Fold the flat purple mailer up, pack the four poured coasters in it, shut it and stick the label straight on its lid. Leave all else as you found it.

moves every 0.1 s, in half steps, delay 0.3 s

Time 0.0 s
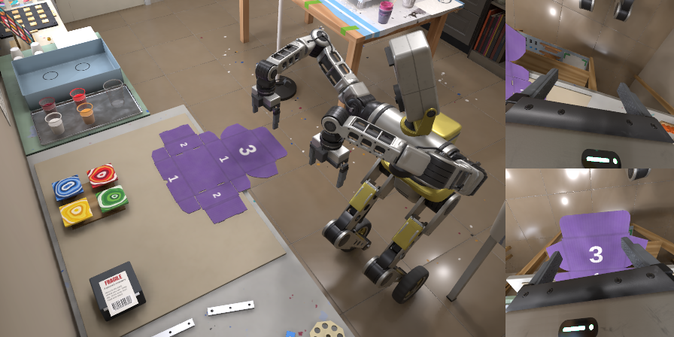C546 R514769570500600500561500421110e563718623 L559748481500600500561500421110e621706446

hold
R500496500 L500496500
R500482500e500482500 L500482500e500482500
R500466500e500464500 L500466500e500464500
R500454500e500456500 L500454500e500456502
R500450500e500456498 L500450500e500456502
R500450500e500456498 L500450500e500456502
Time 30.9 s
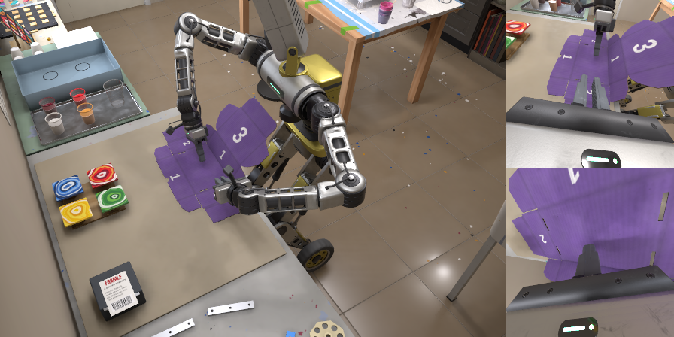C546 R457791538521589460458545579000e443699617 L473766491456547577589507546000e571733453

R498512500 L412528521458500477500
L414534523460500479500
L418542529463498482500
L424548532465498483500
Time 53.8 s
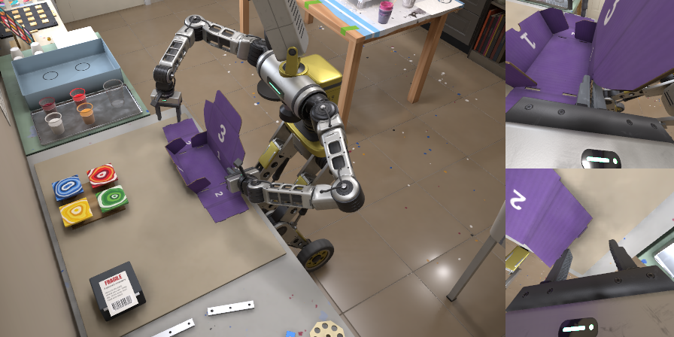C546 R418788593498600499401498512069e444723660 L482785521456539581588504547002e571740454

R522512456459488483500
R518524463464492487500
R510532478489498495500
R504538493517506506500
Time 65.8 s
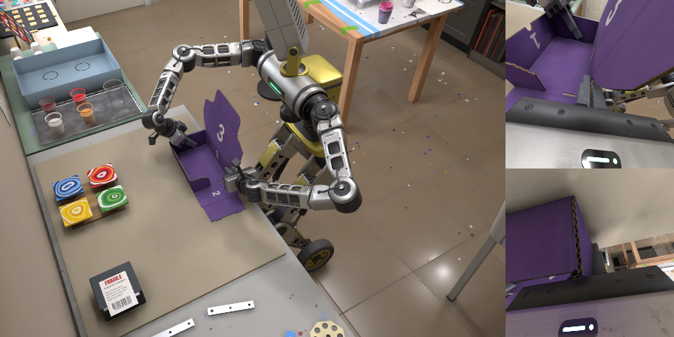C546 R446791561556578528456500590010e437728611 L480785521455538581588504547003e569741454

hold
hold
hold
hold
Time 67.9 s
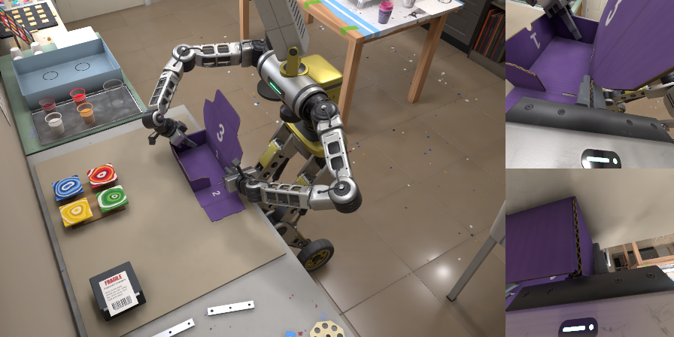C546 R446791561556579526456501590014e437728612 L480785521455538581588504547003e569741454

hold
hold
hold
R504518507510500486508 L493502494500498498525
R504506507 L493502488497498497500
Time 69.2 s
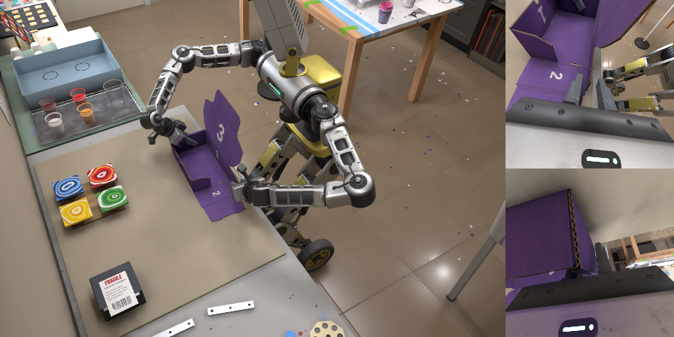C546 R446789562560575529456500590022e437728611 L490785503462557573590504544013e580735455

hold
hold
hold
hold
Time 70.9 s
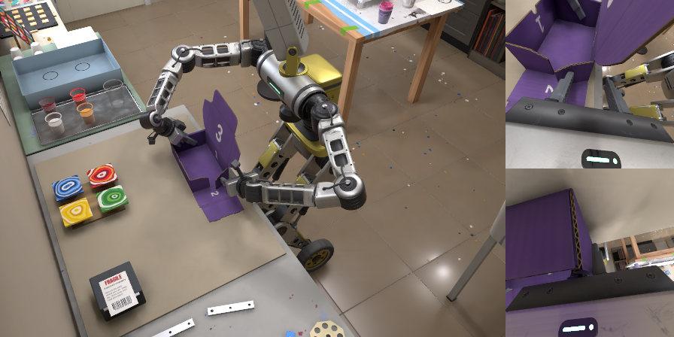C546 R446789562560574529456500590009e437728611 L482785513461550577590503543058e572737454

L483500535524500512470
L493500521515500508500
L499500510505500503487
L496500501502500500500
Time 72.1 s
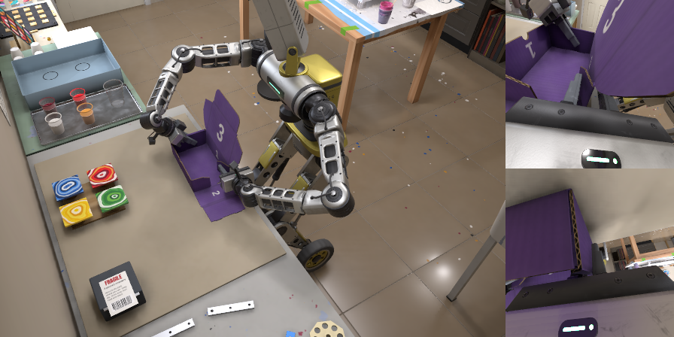C546 R446789562560574529456500590009e437728611 L477785527457526586590504544044e565748455

L524500446470500486500
L532500424469498484500
L534502406472492480460
L525504411476480473460
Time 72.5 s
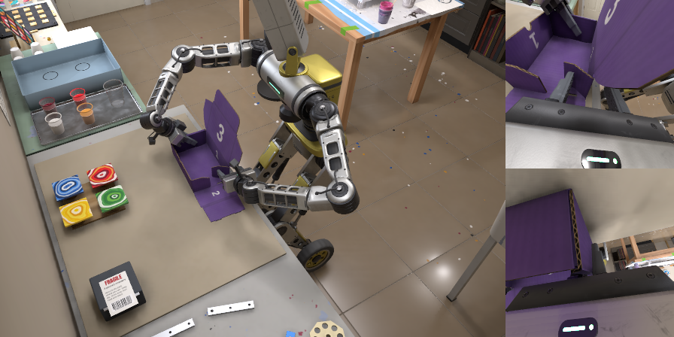C546 R446789562560574529456500590009e437728611 L480785520459541581590504543057e567742454

L511506426479466468460
L500508442484458467481
L495508455488454468500
L495508464489452468500
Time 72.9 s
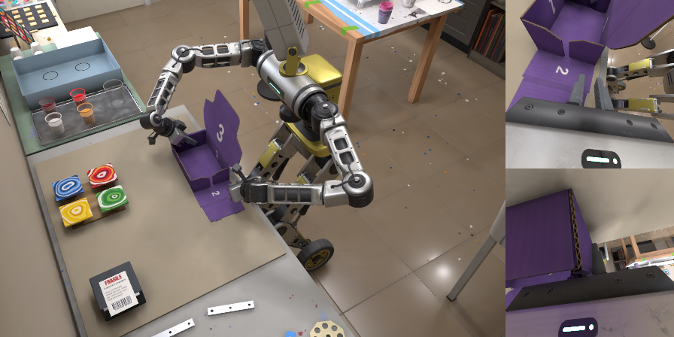C546 R446789562560574529456500590009e437728611 L486785501460564566585498553017e577735454

Re502500500 L494508466489452468500e488484497
L494508466489452468500
L494508466491450469500
L496508466492450467500
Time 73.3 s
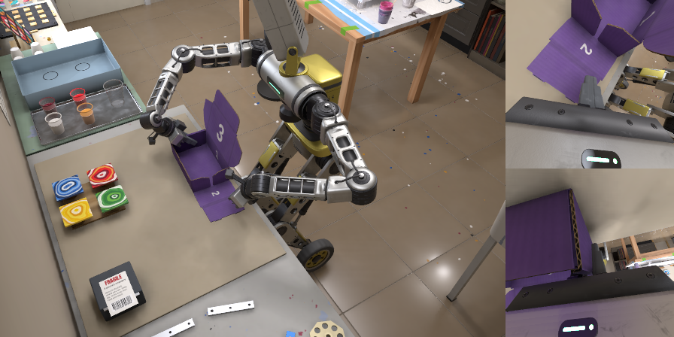C546 R446789562560574529456500590009e437728611 L486787492458578547563487577000e579732455

L496506466490452466500
L496506466489452468500
L498506467491452469500
L500506467491452469500e453482498
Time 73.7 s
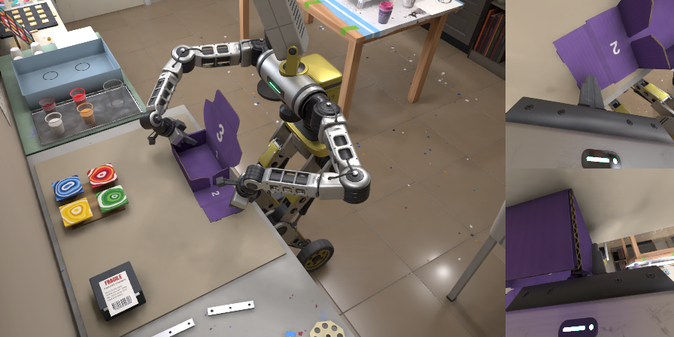C546 R446789562560574529456500590009e437728611 L485788484465590526527483595000e574730454

L500504469489452468500e446478501
L500504469489452468500
L499504471491456471500
L501502482494472482500
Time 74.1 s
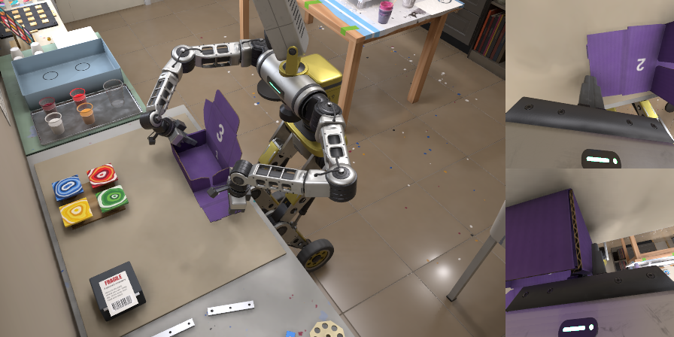C546 R446789562560574529456500590009e437728611 L484790477481598510487488598000e564727453

hold
hold
hold
hold
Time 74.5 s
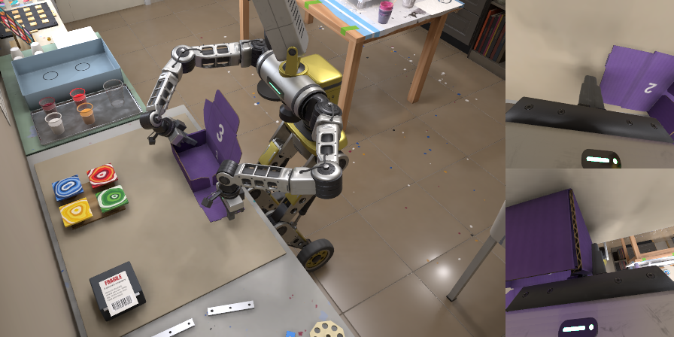C546 R446789562560574529456500590009e437728611 L484790471500600500457500590000e554724454

L497516503
L495530505
L495528505
L495518505
L493508511
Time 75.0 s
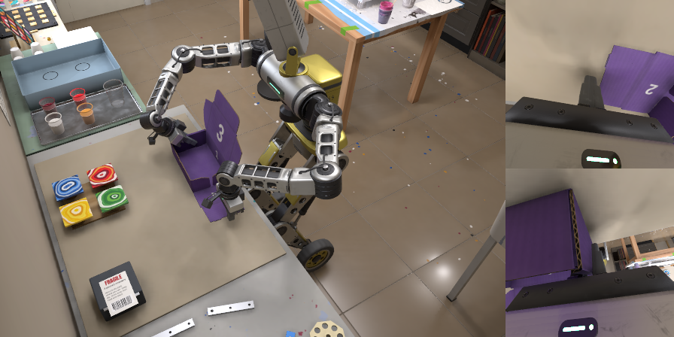C546 R446789562560574529456500590009e437728611 L484793471500600500456500590000e553725454

L492502515
L491502518
L494502515
L496494509
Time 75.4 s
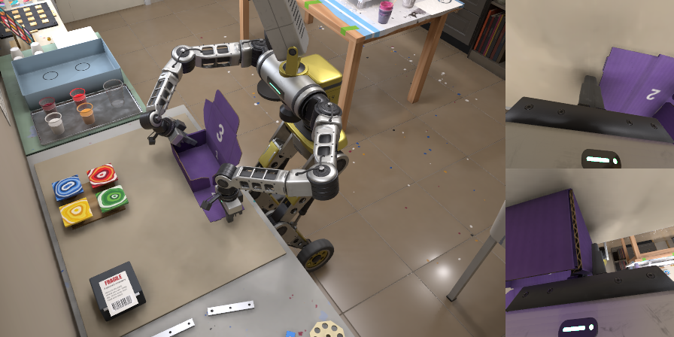C546 R446789562560574529456500590009e437728611 L483795473500600500456500590000e551726454

L496484507
L496474509
L495470511
L493470513504500501500
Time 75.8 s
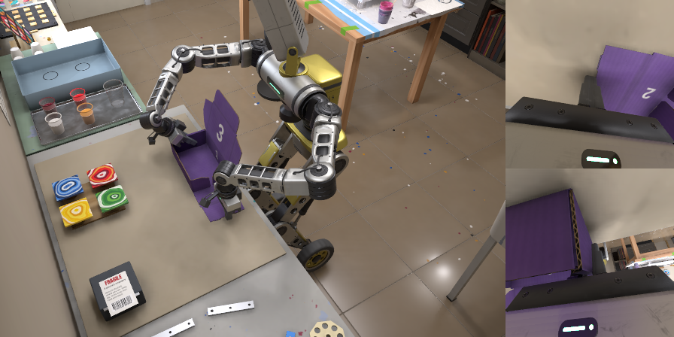C546 R446789562560574529456500590009e437728611 L482795475500600500456501590000e549726454

L492472516505500503500
L488472522515500508500
L487472528524500512500
L483478535533502517500
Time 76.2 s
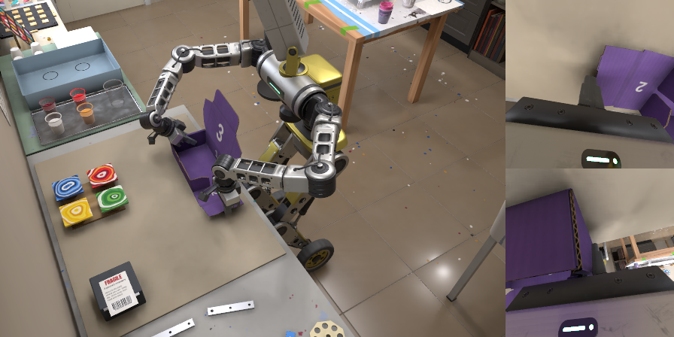C546 R446789562560574530456499590009e437728611 L481789476500600500456500590000e549724454

L479488542541502519500
L481506543543500519500e526516496
L483518533535500517500e519522497
L489530520509500506500e498514500
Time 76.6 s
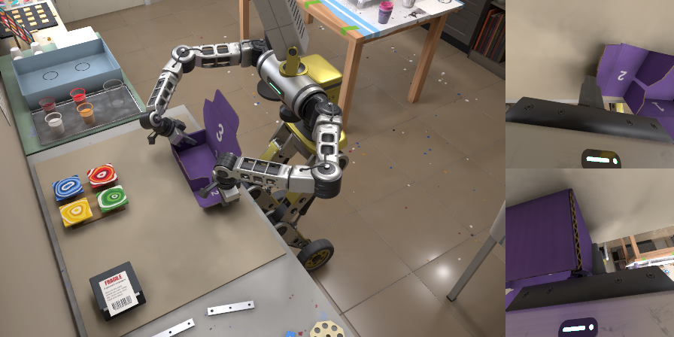C546 R446789562560574530456499590009e437728611 L478783482491598519457479588000e553724454

L496540507483500494500
L499542504463500482500
L502552500453500474500
L501560502459500475500
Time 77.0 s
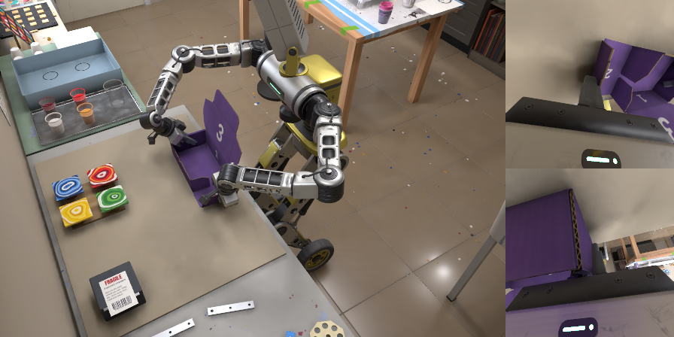C546 R446789562560574530456499590009e437728611 L476787487483592535460461583000e555728453

L493530504469500486500
R500500498 L496508509481500493500
L495502513
L495494511
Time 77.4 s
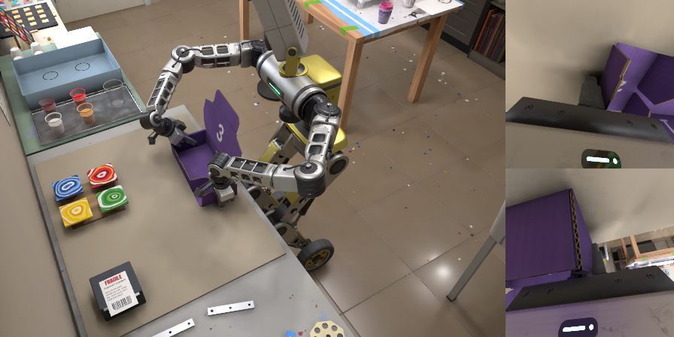C546 R446789562560574529456500590009e437728611 L476795488498600505456494590000e542726456

L496484509
L497474505
L496472507
L496470509
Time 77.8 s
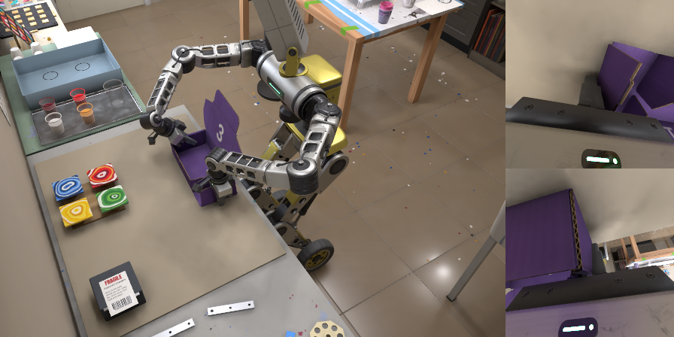C546 R446789562560574529456500590009e437728611 L475795490500600500456500590000e537725457

L496468509
L496460509
L496452509
L492450516
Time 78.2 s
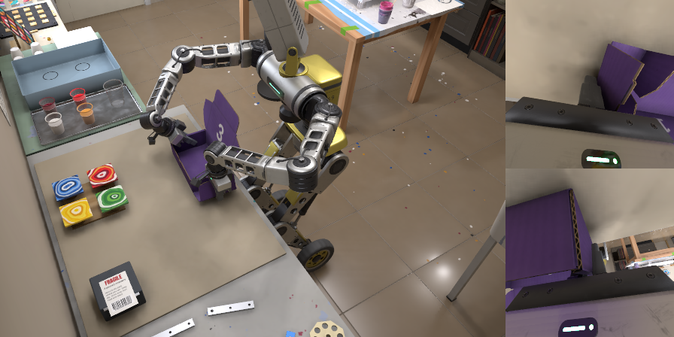C546 R446789562560574529456500590009e437728611 L474789491500600500456500590000e537722458

L487452528e480470513
L479458540
L475468551
L471482557
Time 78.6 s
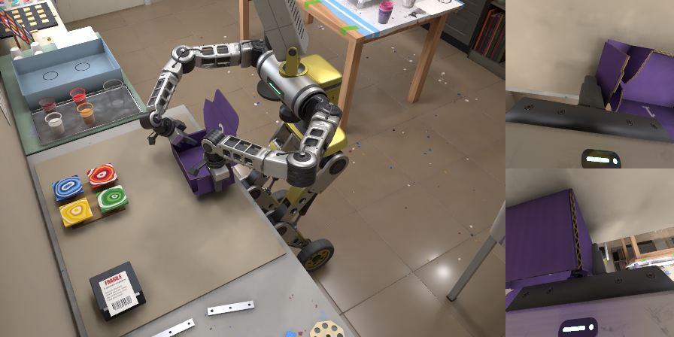C546 R446789562560574529456501590009e437728611 L473779494500600500456500590000e536719459

L474494555502500499540
L483504533506500491540
L496512509509500482540
L500520506513500474521
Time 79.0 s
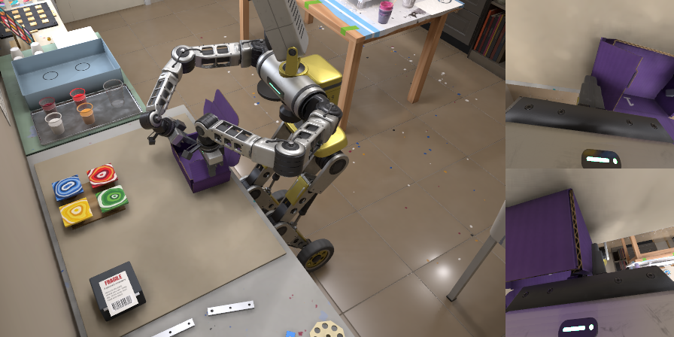C546 R446789562560574529457500590009e437728611 L467773506500600500457500590000e527714464

L502528515516500471503
L505534520516500469500
L507538520515500467487
L511538515515500467500
